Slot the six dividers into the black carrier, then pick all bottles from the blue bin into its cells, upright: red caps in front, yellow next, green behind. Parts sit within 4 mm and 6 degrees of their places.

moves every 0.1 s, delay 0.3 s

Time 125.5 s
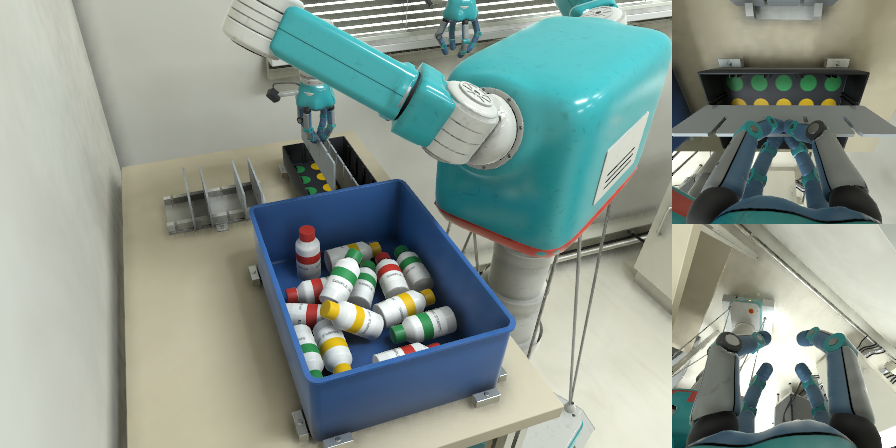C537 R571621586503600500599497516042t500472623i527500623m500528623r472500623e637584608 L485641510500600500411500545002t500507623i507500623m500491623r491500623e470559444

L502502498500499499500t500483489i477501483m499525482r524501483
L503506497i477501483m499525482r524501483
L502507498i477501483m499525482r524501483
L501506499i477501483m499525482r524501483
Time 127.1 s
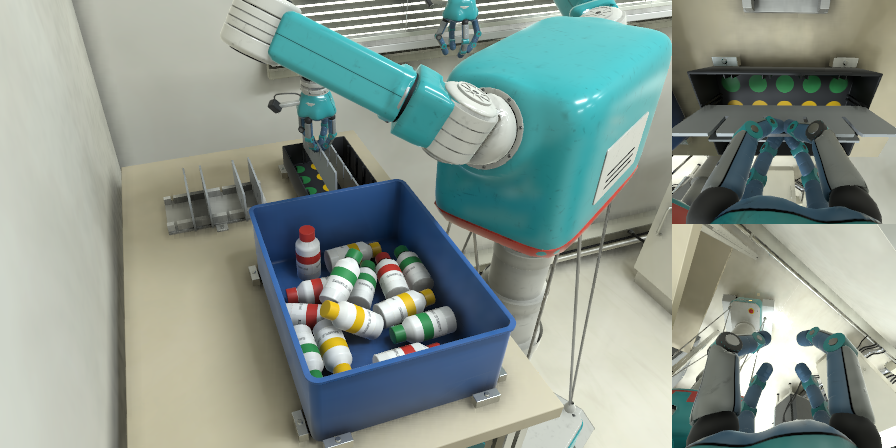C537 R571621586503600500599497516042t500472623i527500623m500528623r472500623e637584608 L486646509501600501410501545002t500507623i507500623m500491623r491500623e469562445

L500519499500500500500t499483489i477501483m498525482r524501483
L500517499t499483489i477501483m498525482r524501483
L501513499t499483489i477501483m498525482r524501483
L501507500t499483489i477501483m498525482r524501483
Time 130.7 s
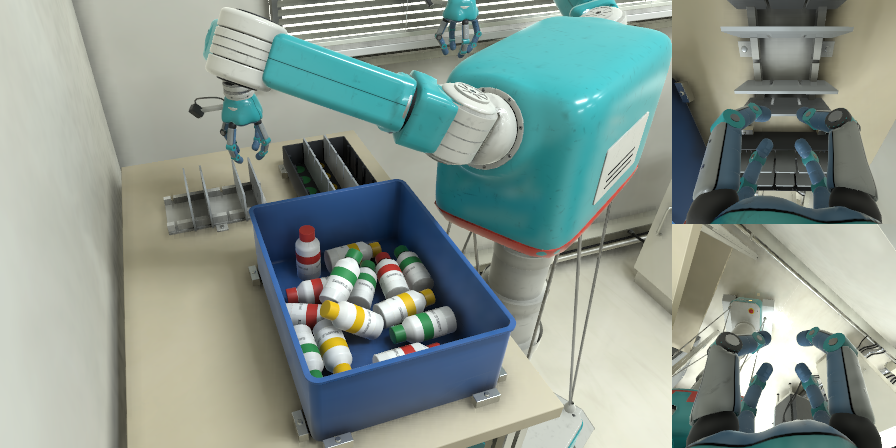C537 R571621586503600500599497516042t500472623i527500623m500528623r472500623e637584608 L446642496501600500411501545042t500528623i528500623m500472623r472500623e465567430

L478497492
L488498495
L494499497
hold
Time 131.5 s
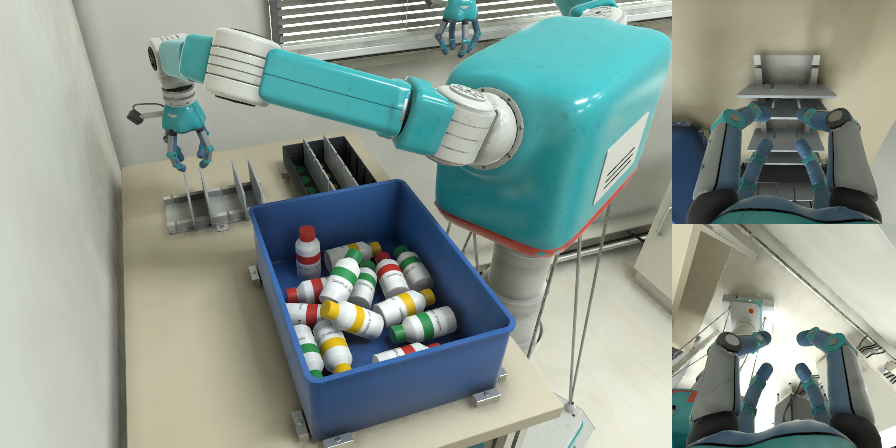C537 R571621586503600500599497516042t500472623i527500623m500528623r472500623e637584608 L422642488500600499411500545042t500528623i528500623m500472623r472500623e464573431

L491517497t500495500i494500500m500505500r505500500
L491518498t500495500i494500500m500506500r506500500
L492517498t500495500i494500500m500506500r506500500
L494517498t500495500i494500500m500506500r506500500
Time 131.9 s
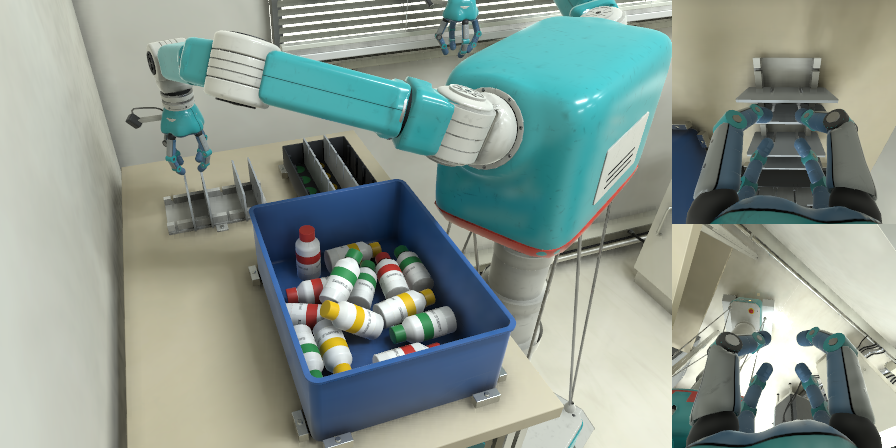C537 R571621586503600500599497516042t500472623i527500623m500528623r472500623e637584608 L421644488500600499411500545037t500524623i524500624m500474624r474500624e463574432

L497516499501501500500t500495500i494500500m500506500r506500500
L500513499t500495500i494500500m500506500r506500500
L501506499500500500500t500495500i494500500m500506500r506500500
L501501500t500495500i494500500m500506500r506500500
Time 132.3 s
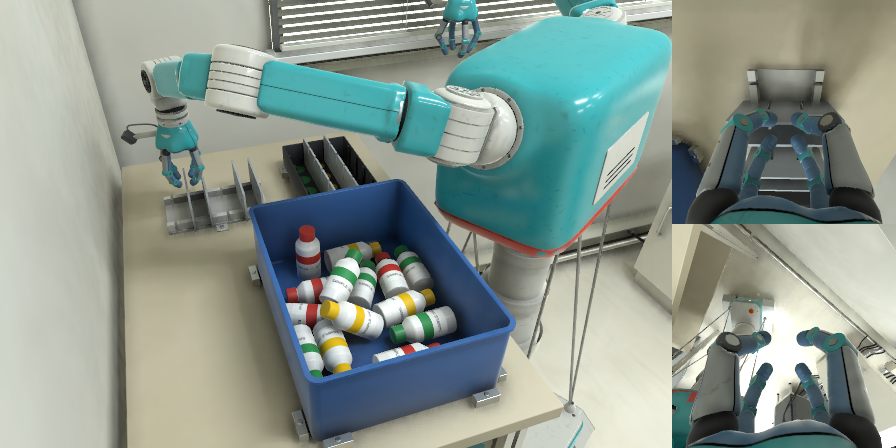C537 R571621586503600500599497516042t500472623i527500623m500528623r472500623e637584608 L417653487500600499411500545025t500519623i518500624m500480624r480500624e462580434

Lt500495500i493500499m500507499r506500499
Lt500495500i493500499m500507499r506500499
Lt500495500i498500499m500503499r506500499
Lt500496497i493500496m500507496r507500496
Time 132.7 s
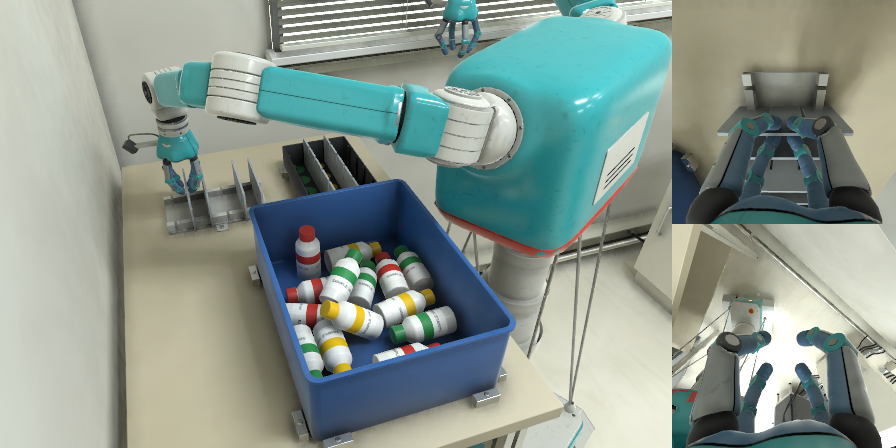C537 R571621586503600500599497516042t500472623i527500623m500528623r472500623e637584608 L417657487500600500411500546013t500513623i512500624m500487624r487500624e462582434

Lt500490493i483500489m500517490r516500490
L500497499t500484489i474500482m500525483r524500483
L500489499t500483489i474500481m500525482r524500482
L500479500t500484490i475500482r524500483e503488498
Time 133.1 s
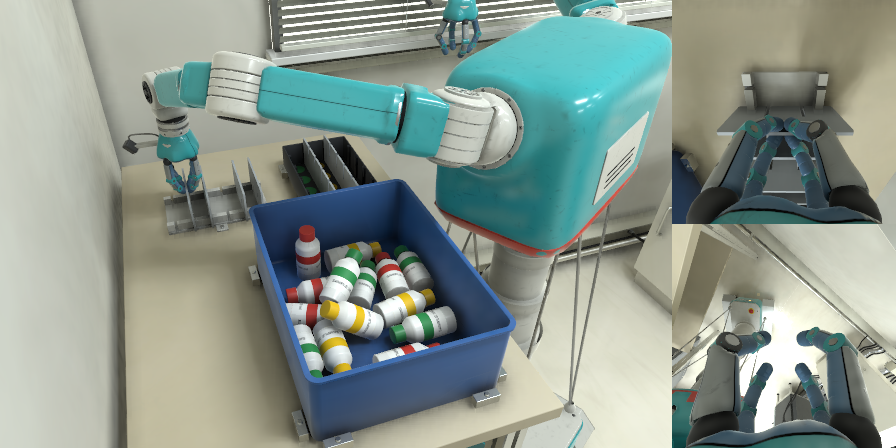C537 R571621586503600500599497516042t500472623i527500623m500528623r472500623e637584608 L417657487500600500411500546007t500509624i510500624m500489624r490500624e462582434

L501473500t500485490e503485499
L501470499
L502461499m500524483
L505453500500503500500
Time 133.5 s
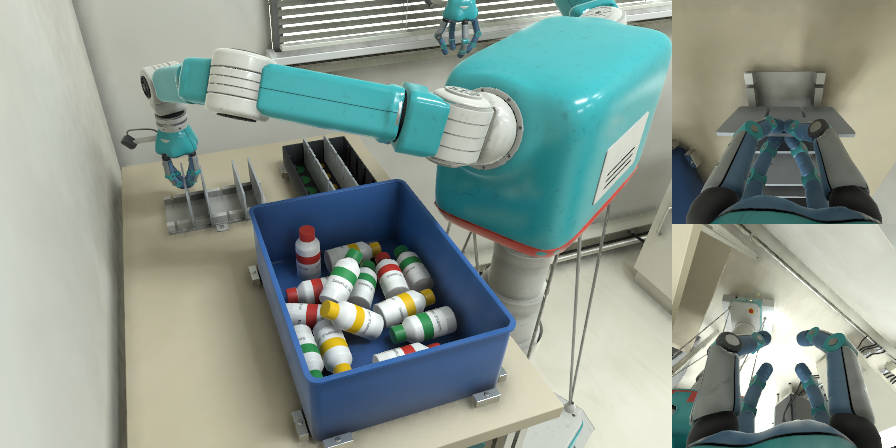C537 R571621586503600500599497516042t500472623i527500623m500528623r472500623e637584608 L417653487500600500411500546003t500508622i508500623m500491623r491500622e462580434

L523459502500512500500
L542472503500522500500
L553486503500529500500
L558495504500532499500
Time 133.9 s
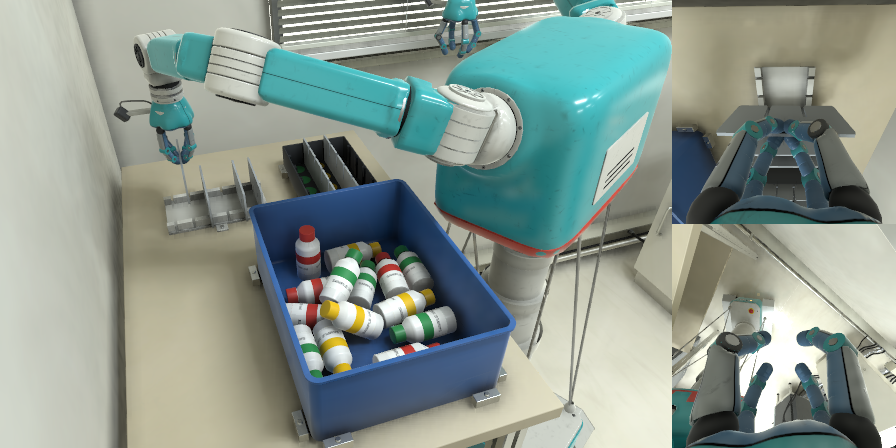C537 R571621586503600500599497516042t500472623i527500623m500528623r472500623e637584608 L418637487500600500412500547003t500508622i508500623m500491623r491500622e464572432

L560499505500533499500
L560498505500534499500e505490490
L560498504500534499500
L560499504500533499500
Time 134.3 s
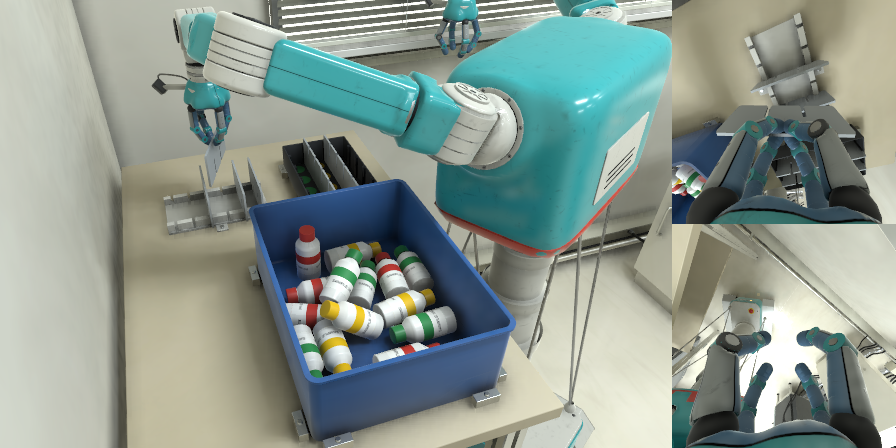C537 R571621586503600500599497516042t500472623i527500623m500528623r472500623e637584608 L438630489500600500437500578003t500508622i508500623m500491623r491500622e466565423

L560499504500532499500
L560498505500533500500
L560498505500533500500
L557500504500531499500e503491519
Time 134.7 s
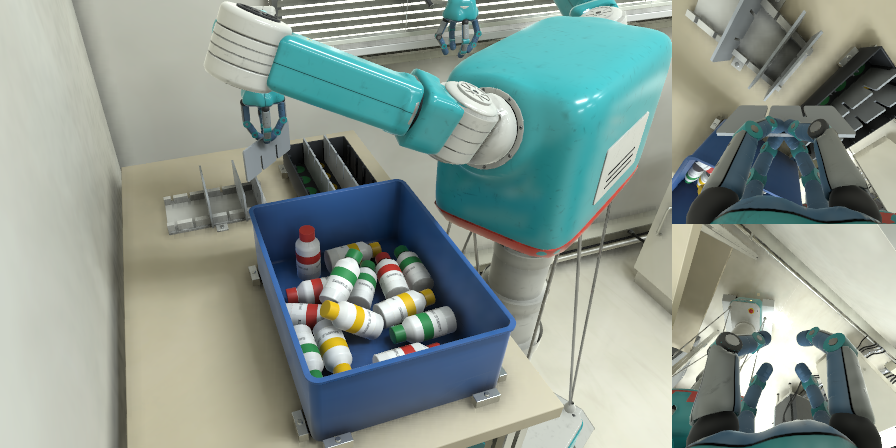C537 R571621586503600500599497516042t500472623i527500623m500528623r472500623e637584608 L464630491500600500482500598003t500508622i508500623m500491623r491500622e468562420

L545506503500525499500e502495520
L532512502500517499500
L517513501500509499500
L506509500
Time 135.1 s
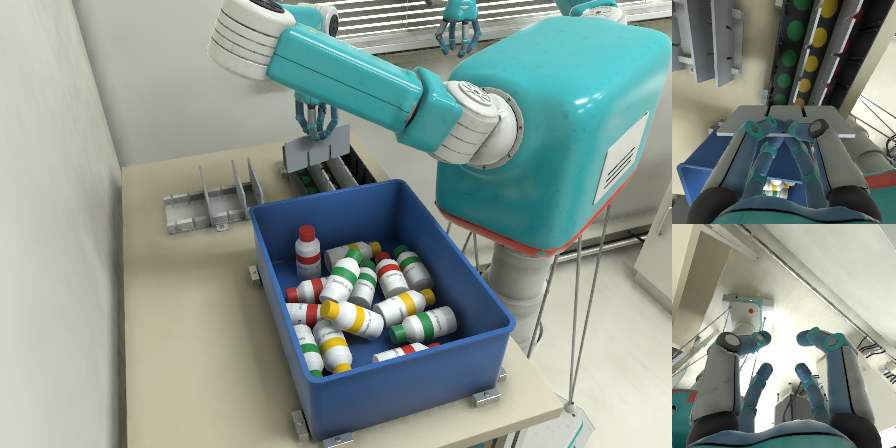C537 R571621586503600500599497516042t500472623i527500623m500528623r472500623e637584608 L489630492499600500530500595003t500508622i508500623m500491623r491500622e469559425

L501505499
L500502499500500500500
hold
hold
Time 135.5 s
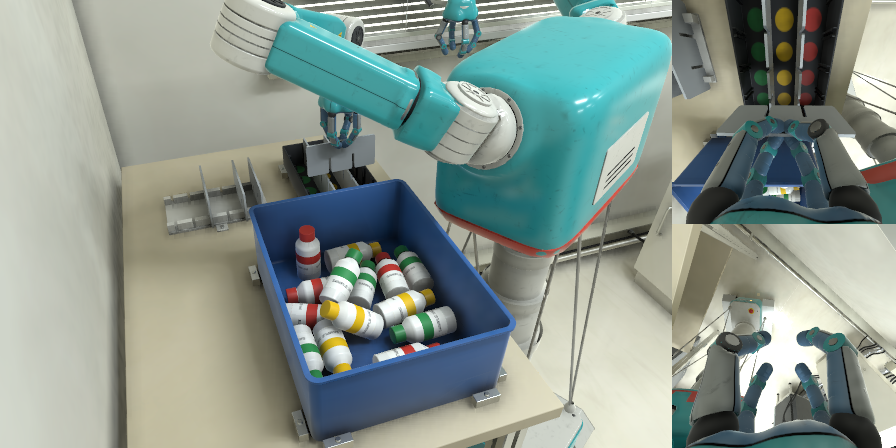C537 R571621586503600500599497516042t500472623i527500623m500528623r472500623e637584608 L498635493500600500546500589003t500508622i508500623m500491623r491500622e468560431

hold
L500502500500500501500
L500507500499501502500
L500509500
L500509500500500501500
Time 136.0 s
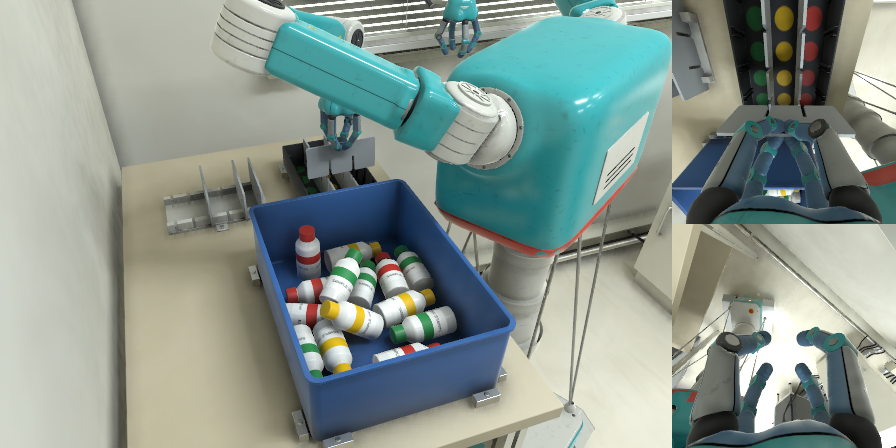C537 R571621586503600500599497516042t500472623i527500623m500528623r472500623e637584608 L498636493500600500546500589003t500508622i508500623m500491623r491500622e468560431

L500507499500500501500
L501506499
L501503500
L501501500
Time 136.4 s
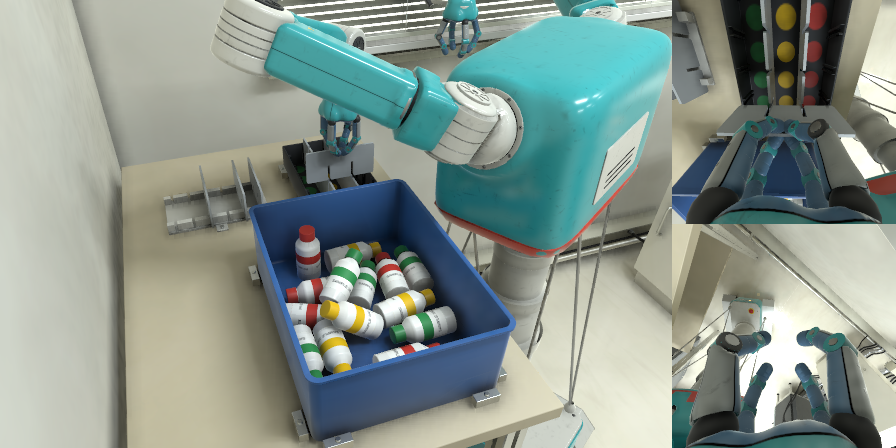C537 R571621586503600500599497516042t500472623i527500623m500528623r472500623e637584608 L498640493498600499546502589003t500508622i508500623m500491623r491500622e468562433

hold
L500499499
hold
hold
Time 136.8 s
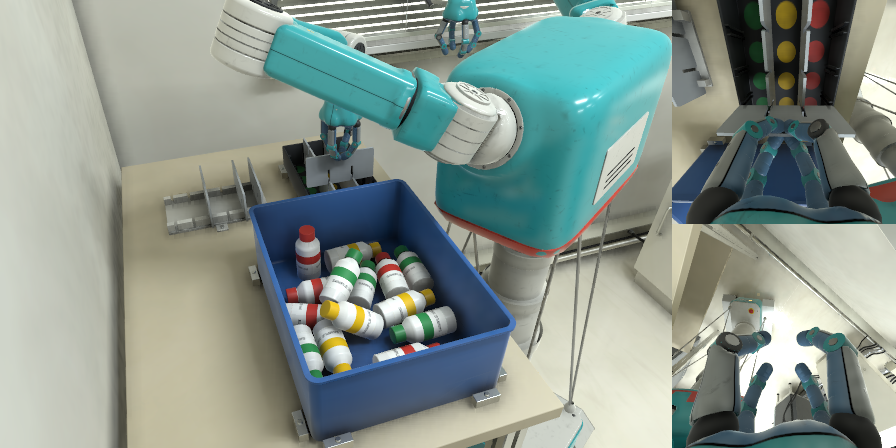C537 R571621586503600500599497516042t500472623i527500623m500528623r472500623e637584608 L498642493498600499547502588003t500508622i508500623m500491623r491500622e467562434

L501506499
L501513499
L501517499
L500519500
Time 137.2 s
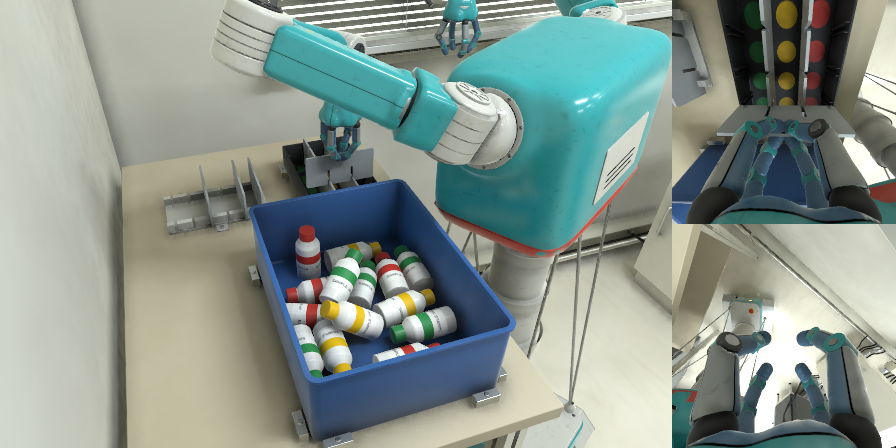C537 R571621586503600500599497516042t500472623i527500623m500528623r472500623e637584608 L498642493498600499547502589003t500508622i508500623m500491623r491500622e467563434

L501519500e498508509
L501518499
L501516499m501524483r523499484
L500513499
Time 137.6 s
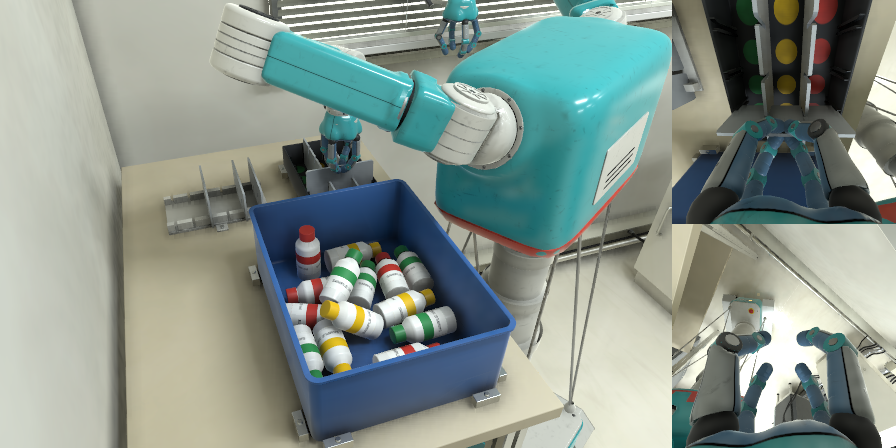C537 R571621586503600500599497516042t500472623i527500623m500528623r472500623e637584608 L498651493498600499547502588003t500508622i508500623m500491623r491500622e466567437

L500507499
Lm501524482
Lm501524482
Lm501524482r523499484
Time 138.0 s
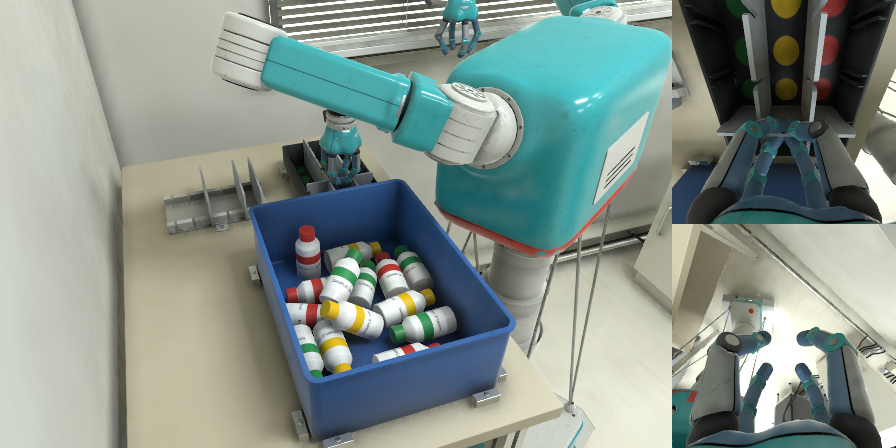C537 R571622586503600500599497516042t500472623i527500623m500528623r472500623e637584608 L498658493498600499546502589003t500508622i508500623m500491623r491500622e465570439

Lt500489493i481500488m501519488r518500489
Lt500496498i493500497m500507497r506500497
Lt500501500i501500500m500499500r499500500
Lt500502500i502500500m500498500r498500500
Lt500503500i503500500m500497500r497500500
Lt500504500i504500500m500496500r496500500
Lt500514500i515500500m500487500r487500500
Lt500519500i521500499m500480499r483500500
Lt500514500i523500498m500478499r484500500
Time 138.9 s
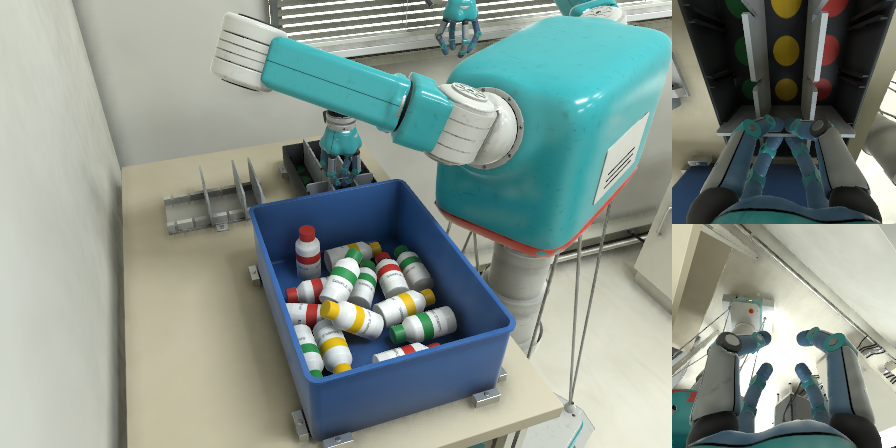C537 R571621586503600500599497516042t500472623i527500623m500528623r472500623e637584608 L498658493498600499546502589008t500510622i510500623m500489623r489500623e465570439

L500500499i521500499m500479499r484500501
Lt500507502i520500501m500480502r485500502
Li518500503m500482503r485500503
Lt500504502i513500504m500486504r491500503
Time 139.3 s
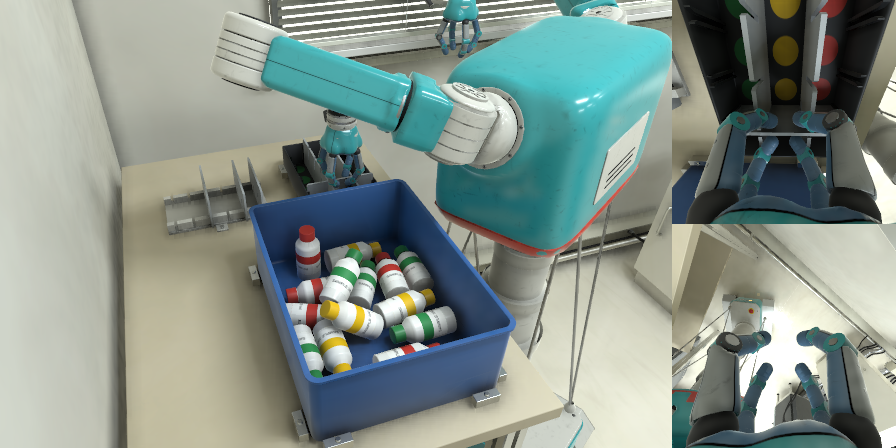C537 R571621586503600500599497516042t500472623i527500623m500528623r472500623e637584608 L498657493497600499546502589029t500523621i520500620m500480620r481500621e465570439

L499502499t500497500i498500502m500502502r504500500
L499500499t500490496i487500498m500513498r515500495
L499491499t500486494i482500495m500518495r519500492
L498479499500501500500t500507502i504500504m500495504r492500503
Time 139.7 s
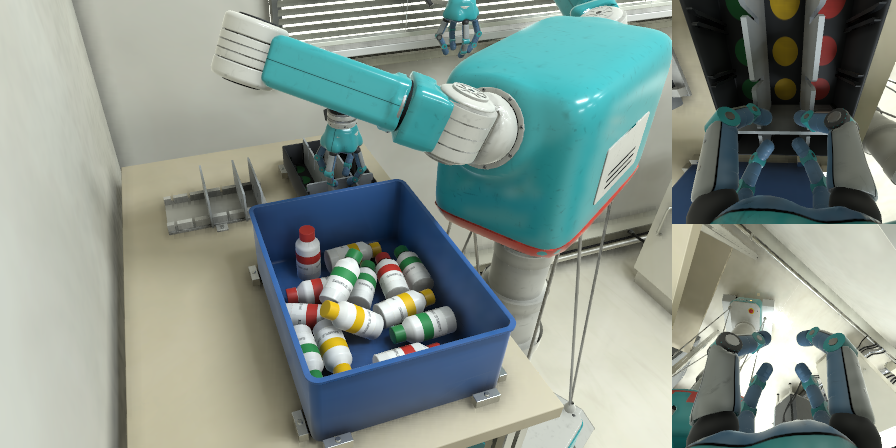C537 R571621586503600500599497516042t500472623i527500623m500528623r472500623e637584608 L498656493497600499547502588036t500524622i526500619m500474619r478500620e465570439

L491467499500506500500m500489505
L480466498500513500500r482500507
L463477497500522499500
L451490495499529499500e499503475
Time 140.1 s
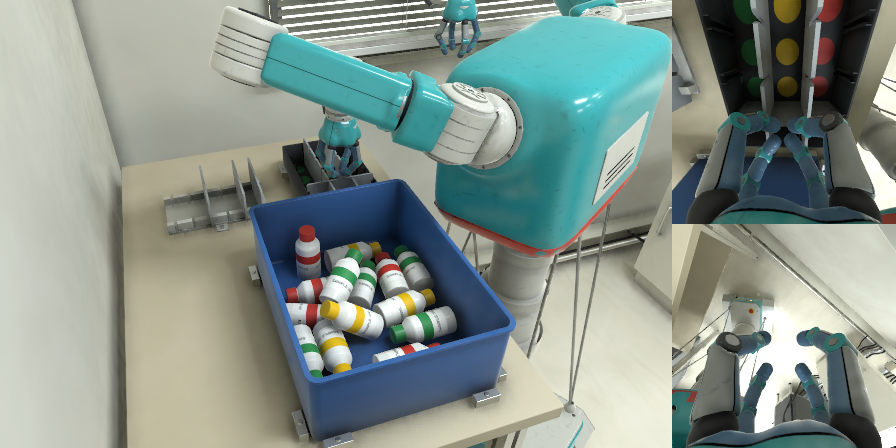C537 R571621586503600500599497516042t500472623i527500623m500528623r472500623e637584608 L497651493497600499548502588022t500518620i518500619m500483620r486500619e466568437

L445497494499533499500i501500500e498507479
L445498495499534499500e497510483
L445498495500534499500e497511488
L445498495500534500500e498509493
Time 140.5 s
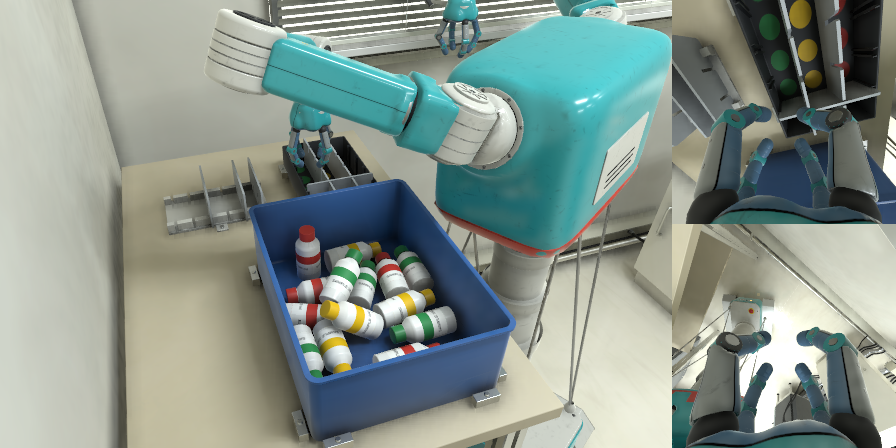C537 R571622586503600500599497516042t500472623i527500623m500528623r472500623e637584608 L480643492498600499575502566042t500528623i527500623m500473623r473500623e466566427

L445497495500535500500
L445497495500535500500
L445497495500534500500
L447497496500533500500
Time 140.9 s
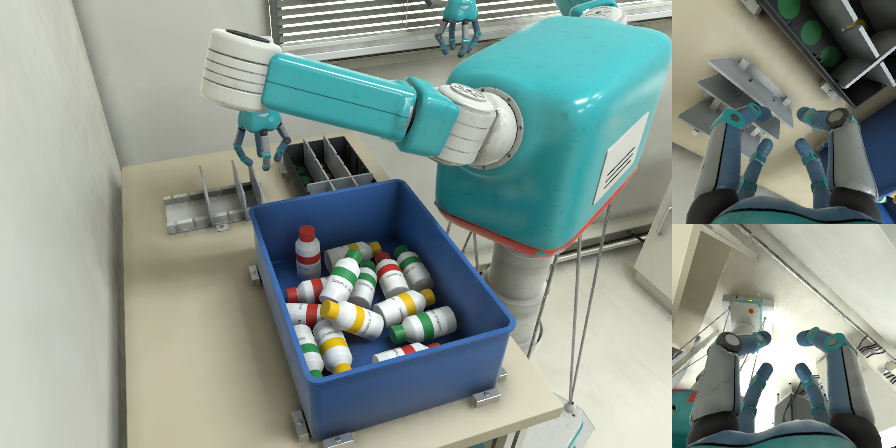C537 R571622586503600500599497516042t500472623i527500623m500528623r472500623e637584608 L455643490499600500598501522042t500528623i528500623m500472623r473500623e465570421

L455497496500529500500
L465498497500523500500
L477498498500515500500
L488498498500508500500
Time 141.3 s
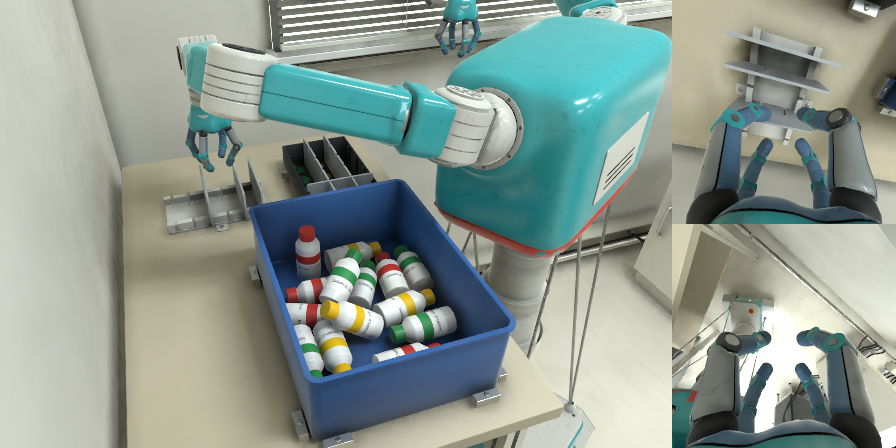C537 R571621586503600500599497516042t500472623i527500623m500528623r472500623e637584608 L432642489500600500596500473042t500528623i528500623m500472623r473500623e463575424

L495498499500504501500
L498498499500502501500
hold
hold
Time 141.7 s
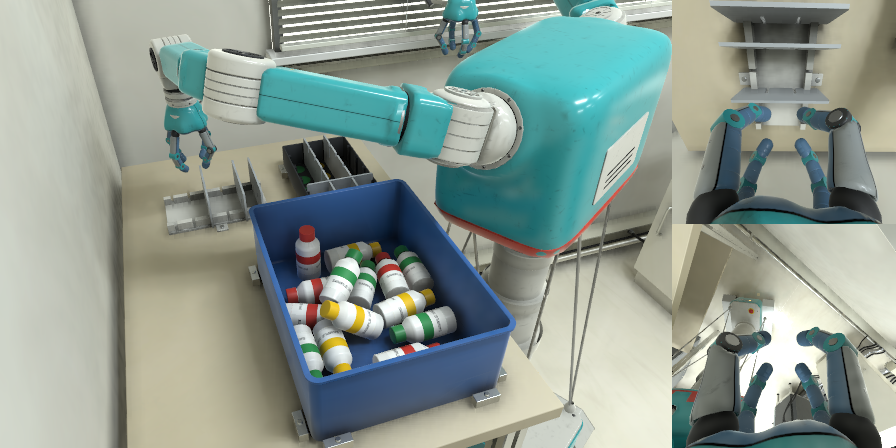C537 R571621586503600500599497516042t500472623i527500623m500528623r472500623e637584608 L423642488501600500589499455042t500528623i528500623m500472623r473500623e462578428

hold
L504508502t500495500i495500500m500505500r505500500
L507517503
L508523504t500495500i495500500r505500500
L507523504500501500500t500495500i494500500m500505500r506500500e499506504
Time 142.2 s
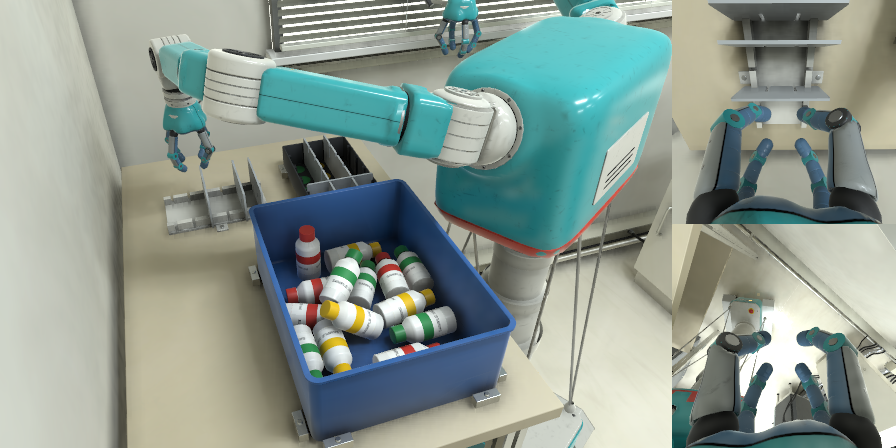C537 R571621586503600500599497516042t500472623i527500623m500528623r472500623e637584608 L423642488500600500589500454042t500528623i528500623m500472623r473500623e462578428

L505521502t500495500i495500500m500505500r505500500
L503517500t500495500i495500500m500505500r505500500
L501510499t500495500i494500500m500505500r506500500
Lt500495500i494500500m500505500r506500500
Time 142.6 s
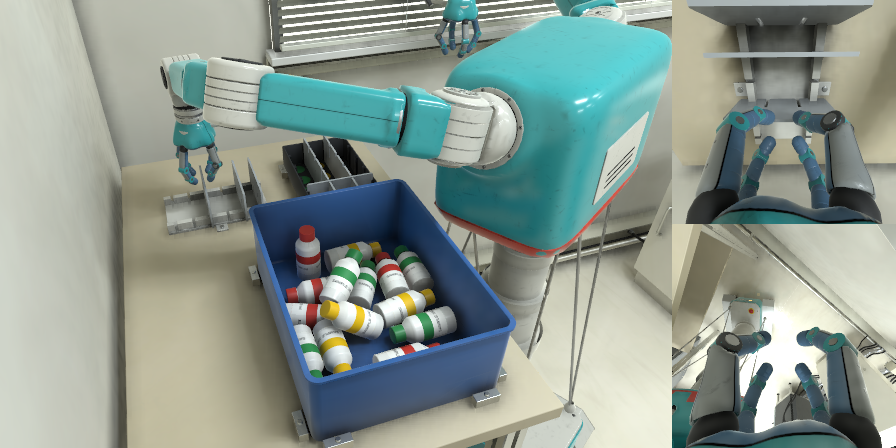C537 R571621586503600500599497516042t500472623i527500623m500528623r472500623e637584608 L426652490500600500589500454030t500521623i522500623m500478623r479500623e462581429

Lt500495500i494500500m500505500r506500500
Lt500495500i494500500m500505500r506500500
L501499499t500495500i494500500m500505500r506500500
Lt500495500i494500500m500505500r506500500
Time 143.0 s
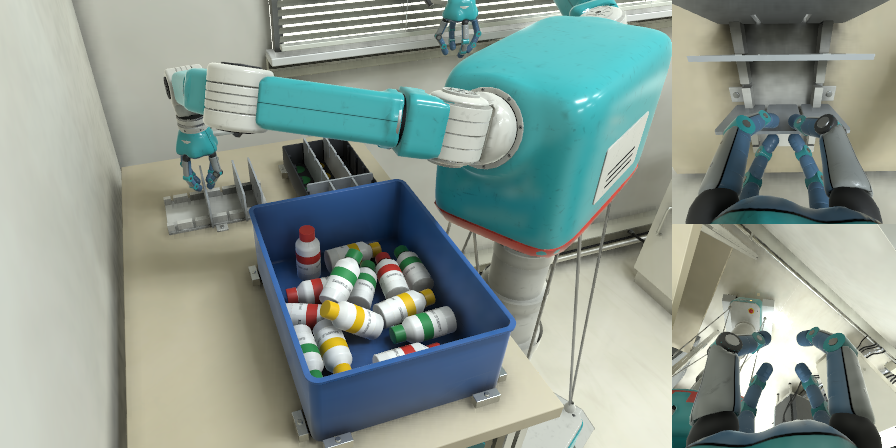C537 R571622586503600500599497516042t500472623i527500623m500528623r472500623e637584608 L426656490500600500589500454018t500515623i516500624m500483623r485500624e461583430

Lt500495500i494500499m500506500r507500499
L500499500t500500499i498500499m500506500r501500499
Lt500495497i492500495m500507496r509500495
L501498500t500488493i482500489m500516490r518500489
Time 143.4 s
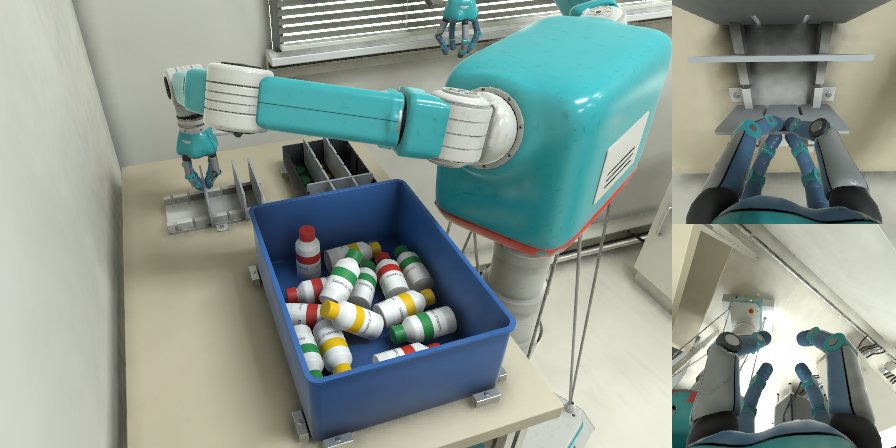C537 R571621586503600500599497516042t500472623i527500623m500528623r472500623e637584608 L426656490500600500589500454008t500510624i510500624m500488624r489500625e461583430

L501490499t500482489i474500482m500523483r526500482
L500480499t500482488i474500481m500524482r526500481
L501473500t500483489i475500482m500523483
L501470499
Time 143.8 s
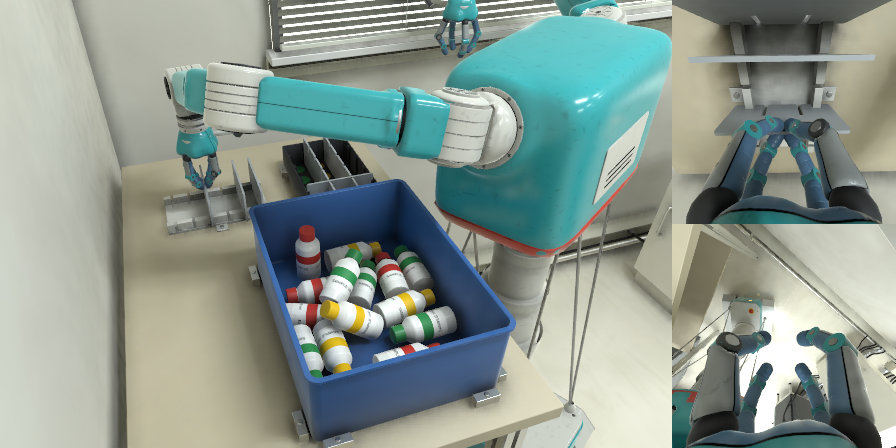C537 R571622586503600500599497516042t500472623i527500623m500528623r472500623e637584608 L426656490500600500589500454004t500509623i509500623m500491623r491500623e461583430

L501461500500499500500
L505454501500497500500
L520460504500487500500
L537474507500476500500
